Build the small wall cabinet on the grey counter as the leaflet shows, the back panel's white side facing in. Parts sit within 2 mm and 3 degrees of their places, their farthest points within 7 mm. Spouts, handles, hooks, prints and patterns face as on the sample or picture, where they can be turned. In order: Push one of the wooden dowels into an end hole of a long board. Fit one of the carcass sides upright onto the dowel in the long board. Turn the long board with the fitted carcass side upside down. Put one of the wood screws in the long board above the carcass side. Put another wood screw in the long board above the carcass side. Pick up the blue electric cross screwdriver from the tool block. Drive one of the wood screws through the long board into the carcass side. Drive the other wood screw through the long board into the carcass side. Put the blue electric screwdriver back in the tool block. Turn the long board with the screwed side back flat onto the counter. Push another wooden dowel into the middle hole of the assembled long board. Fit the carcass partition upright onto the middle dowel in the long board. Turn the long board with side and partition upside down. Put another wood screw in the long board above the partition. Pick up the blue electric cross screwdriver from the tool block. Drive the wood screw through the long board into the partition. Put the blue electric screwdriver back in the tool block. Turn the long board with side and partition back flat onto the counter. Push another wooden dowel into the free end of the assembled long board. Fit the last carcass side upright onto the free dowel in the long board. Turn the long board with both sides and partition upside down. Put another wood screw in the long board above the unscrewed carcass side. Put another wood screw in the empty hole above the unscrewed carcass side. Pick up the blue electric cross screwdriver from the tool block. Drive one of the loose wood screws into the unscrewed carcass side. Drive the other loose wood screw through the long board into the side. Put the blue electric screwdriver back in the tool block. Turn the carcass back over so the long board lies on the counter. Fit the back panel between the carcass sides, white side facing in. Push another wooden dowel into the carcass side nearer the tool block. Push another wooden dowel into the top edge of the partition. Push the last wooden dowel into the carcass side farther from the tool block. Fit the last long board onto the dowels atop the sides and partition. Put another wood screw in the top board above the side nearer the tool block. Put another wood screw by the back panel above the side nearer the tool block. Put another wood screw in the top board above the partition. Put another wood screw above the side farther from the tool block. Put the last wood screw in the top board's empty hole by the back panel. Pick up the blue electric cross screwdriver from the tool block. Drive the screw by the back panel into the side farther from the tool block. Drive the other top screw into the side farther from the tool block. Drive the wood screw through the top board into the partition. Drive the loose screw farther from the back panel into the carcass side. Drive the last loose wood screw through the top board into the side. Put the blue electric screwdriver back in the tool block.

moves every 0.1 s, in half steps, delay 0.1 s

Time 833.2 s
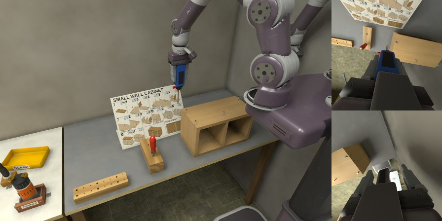C535 R656621509500600500599500517080e661508469 L516607469500600500592500539046e549503428

L595490542
L595496542
L595496540502502500500
L597498542
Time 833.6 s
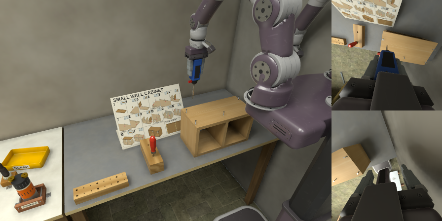C535 R656621509500600500599500517080e661508469 L536605477499600499592501539046e559500431

L597498542
L597498542
L595500542
L595502542
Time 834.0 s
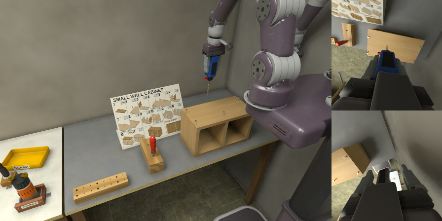C535 R656621509500600500599500517080e661508469 L557605486499600500593501538046e568501436

L597504542
L595508542
L595510540
L595510540
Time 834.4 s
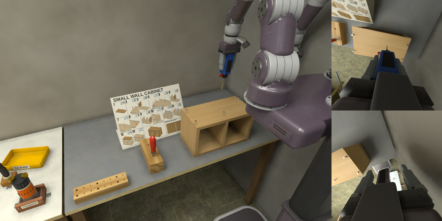C535 R657621510500600500599500517080e661508469 L577607495499600499593501538046e578504442

L593510541
L587510536
L576508530
L555504523
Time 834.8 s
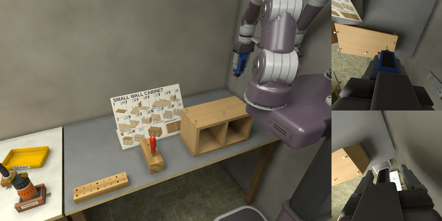C535 R657621510500600500599500517080e661508469 L597609503499600499593501538046e588511448

L533502514
L516500504
L504498499
hold
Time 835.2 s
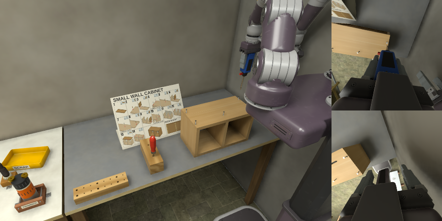C535 R657621510500600500599500517080e661508469 L605611507499600500593501538046e592514451

hold
hold
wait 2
L495496495
L494496493
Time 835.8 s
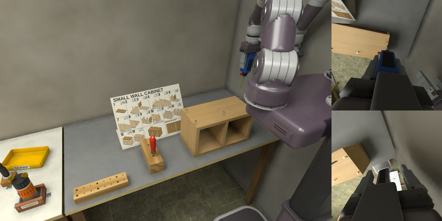C535 R657621510500600500599500517080e661508469 L606611507500600500593500538046e592514451

hold
L499498496
hold
hold
L499504496
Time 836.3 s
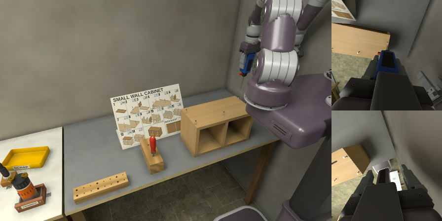C535 R657621510500600500599500517080e661508469 L605611507500600500593500538046e592514451

L499514496
L499522496
L499522496
L499524496
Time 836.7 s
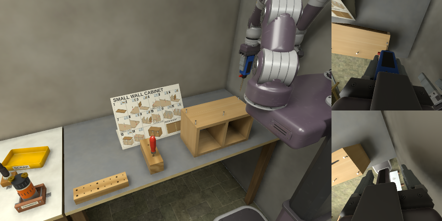C535 R657621510500600500599500517080e661508469 L605614507500600500593501538046e592516452

L499526496
L499524496
L499520496
L499516494
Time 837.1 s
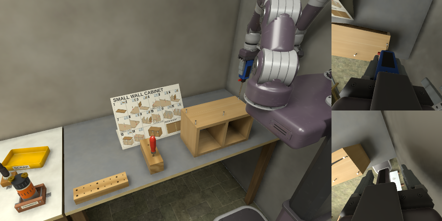C535 R657621510500600500599500517080e661508469 L605620507500600500593501538046e593519454

L499512496
L499516496
L499518496
L497520497500502498500
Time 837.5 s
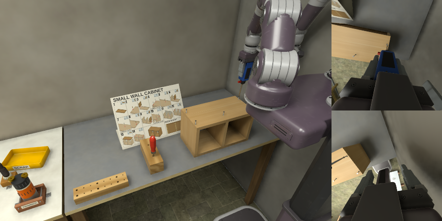C535 R657621509500600500599500517080e661508469 L605622507499600501593501538046e593520455

hold
L497520495
L497522497
hold
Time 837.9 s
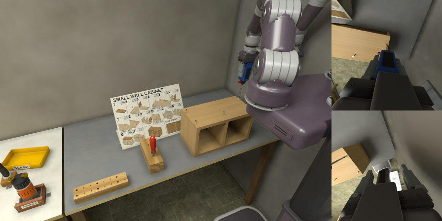C535 R657621509500600500599500517080e661508470 L605622507500600501593500538046e593521455

L497522497
L497522497
L497522497
hold
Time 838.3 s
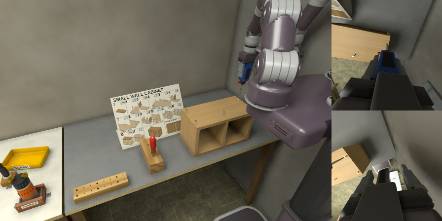C535 R657621509500600500599500517080e661508469 L605623507500600500593500538046e593521455

L497522497
hold
hold
hold
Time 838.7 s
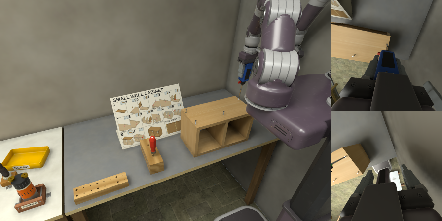C535 R657621509500600500599500517080e661508469 L605623507500600500593500538046e593521455

hold
hold
L497522497
L497526497
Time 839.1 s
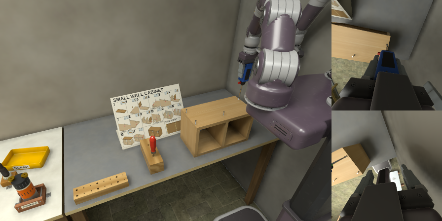C535 R657621509500600500599500517080e661508469 L605624507500600500593500538046e593521455

L497526497
L497528497
hold
hold
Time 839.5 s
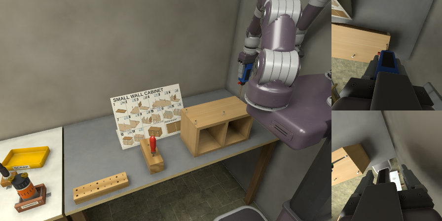C535 R657621509500600500599500517080e661508469 L605624507500600501593500538046e593522455

hold
L497526497
L497526497
L497526497
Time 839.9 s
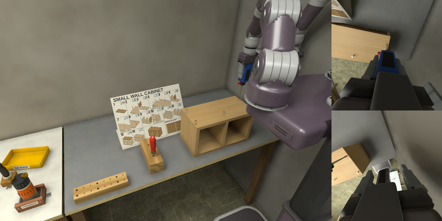C535 R657621509500600500599500517080e661508469 L605624507500600500592500538046e593522455

L497526497
L497526497
L498526499
L498526499
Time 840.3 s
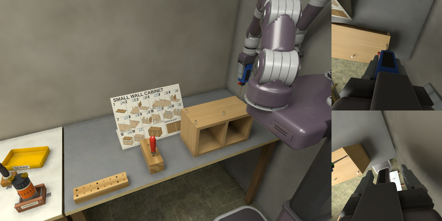C535 R657621509500600500599500517080e661508469 L605625507500600501592500538046e593522456

L497526497
L497526497
L497526497
L497526497
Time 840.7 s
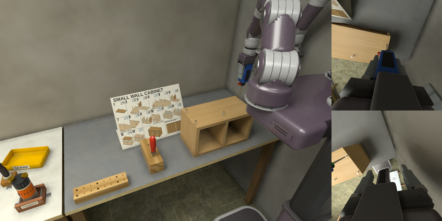C535 R657621509500600500599500517080e661508469 L605625507500600500592500538046e593522456

L497526497
L497526497
L497526497
L497526497
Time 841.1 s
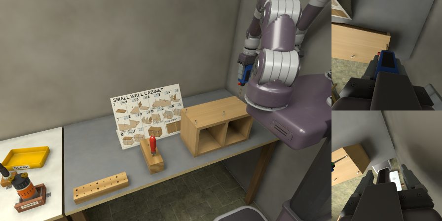C535 R657621509500600500599500517080e661508469 L605625507500600501592500538046e593523456

L497526497
L498526499
L498526499
L497526497
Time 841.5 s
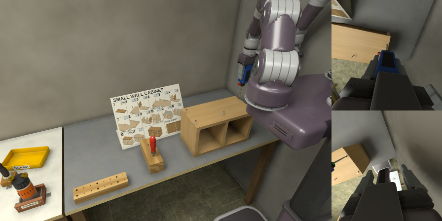C535 R657621509500600500599500517080e661508469 L605626507500600500592500538046e593523456

L497526497
hold
hold
hold
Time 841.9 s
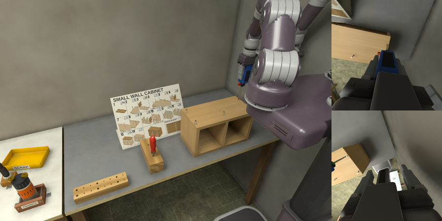C535 R657621509500600500599500517080e661508469 L605626507500600500592500539046e593523456

hold
L497526497
L497526497
L497528497
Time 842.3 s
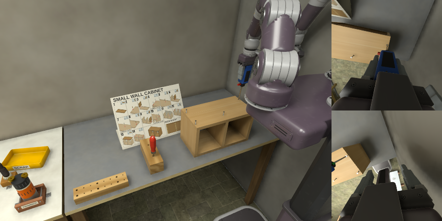C535 R657621509500600500599500517080e661508469 L605626507500600500592500539046e593523456

hold
hold
hold
hold
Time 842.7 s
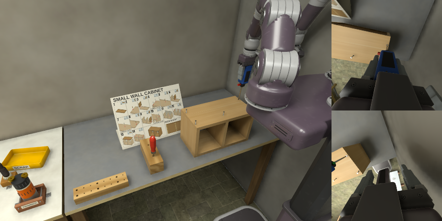C535 R657621509500600500599500517080e661508469 L605627507500600500592500539046e593523456

L497526497
L497526497
L497526497
L497526497
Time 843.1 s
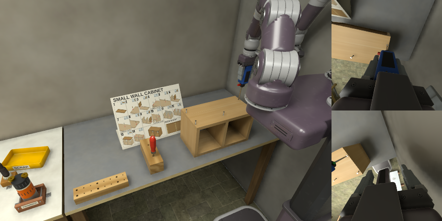C535 R657621509500600500599500517080e661508469 L605627507500600500592500539046e593524456

hold
L497526497
L497526497
L497526497
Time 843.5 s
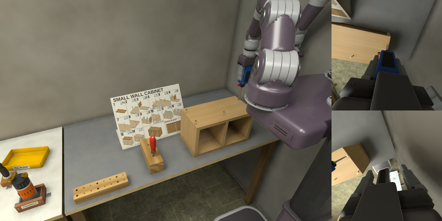C535 R657621509500600500599500517080e661508469 L605627507500600500592500539046e593524456

L497526497
hold
L497526497
L497528497
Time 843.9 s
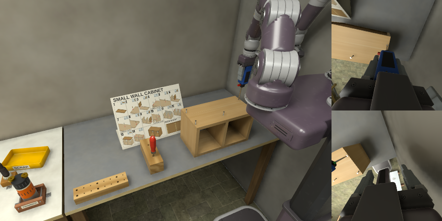C535 R657621509500600500599500517080e661508469 L605627507500600500592500539046e593524456

hold
hold
hold
hold
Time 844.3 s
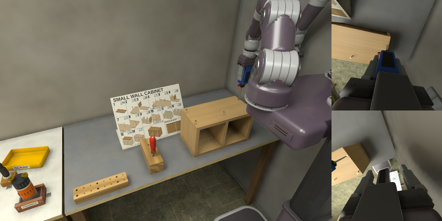C535 R657621509500600500599500517080e661508469 L605628507500600501592500539046e593524456

L497528497
hold
hold
hold
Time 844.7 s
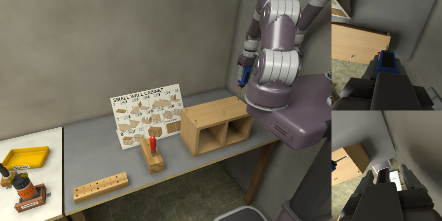C535 R657621509500600500599500517080e661508469 L605628507500600500592500539046e593524457

hold
hold
L497528497
hold
hold
L497530497
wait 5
L497524497
L497516497
L497500497
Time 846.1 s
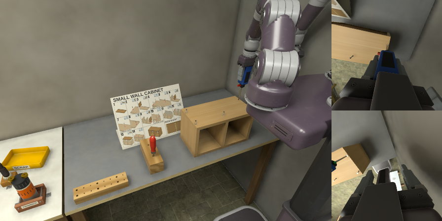C535 R657621509500600500599500517080e661508469 L605628507500600501592500539046e593524456

L499482496
L501460489
L505440480500500500500
L512438464
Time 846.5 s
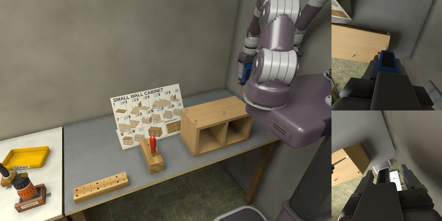C535 R657621510500600500599500517080e661508469 L606623506500600500593500537046e593521454

L518442450498500499500
L523456436
L527468427495500497500
L528482431
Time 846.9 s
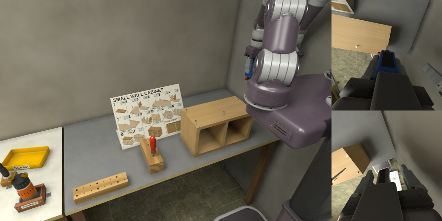C535 R657621509500600500599500517080e661508469 L610612495501600499593499537046e594510446

L524492440
L516498457498500499500
L507498471
hold
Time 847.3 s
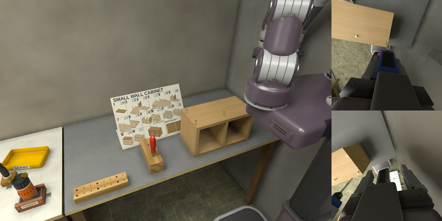C535 R657621509500600500599500517080e661508469 L614611484502600497593499537046e596505438

hold
L499498496
hold
hold
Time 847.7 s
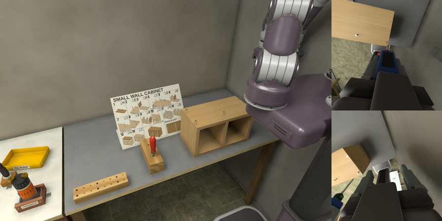C535 R657621510500600500599500517080e661508469 L614611483502600497593499537046e596504438

hold
L500506498
L500516498
L500524498
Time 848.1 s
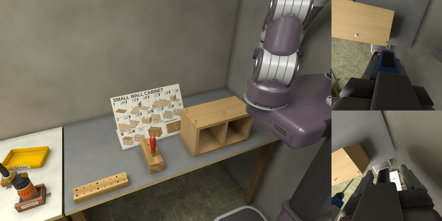C535 R657621509500600500599500517080e661508469 L615612483502600497593499537046e596505438

L500526498
L499526496
L501526496
L501524496
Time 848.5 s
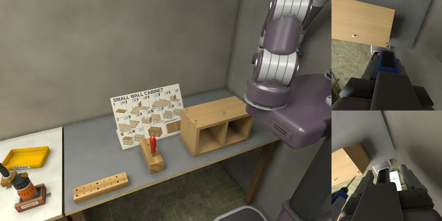C535 R657621510500600500599500517080e661508469 L615618483502600497593499537046e597508441

L499520496
L500516498
L499514496
L499518496
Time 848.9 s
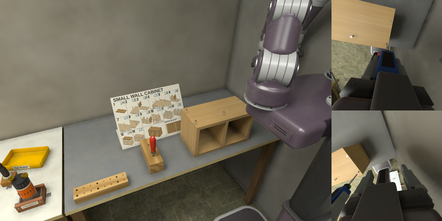C535 R657621509500600500599500517080e661508469 L615622483501600497593500537046e598511443

L499524496
L499526496
L499522496
hold
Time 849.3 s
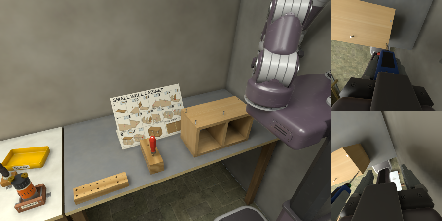C535 R657621509500600500599500517080e661508470 L615622483501600498593500538046e598511444

L499524496
hold
hold
L501524496
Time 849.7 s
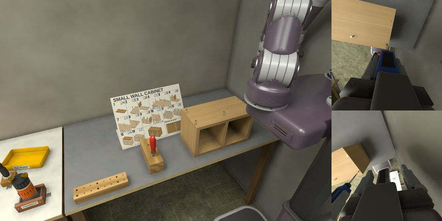C535 R657621509500600500599500517080e661508470 L615623483501600497593500538046e598512444

hold
L501524498
hold
hold
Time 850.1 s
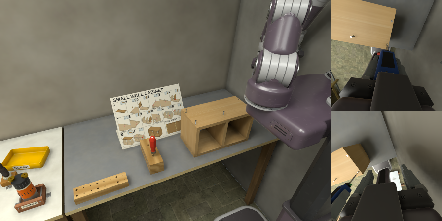C535 R657621509500600500599500517080e661508469 L615623483500600497593501538046e598512444

hold
hold
hold
hold
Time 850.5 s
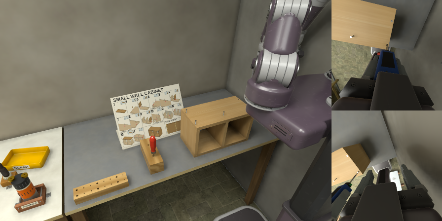C535 R657621509500600500599500517080e661508469 L615624483500600497593501538046e598512444

L501524496
L501526496
L501528496
hold
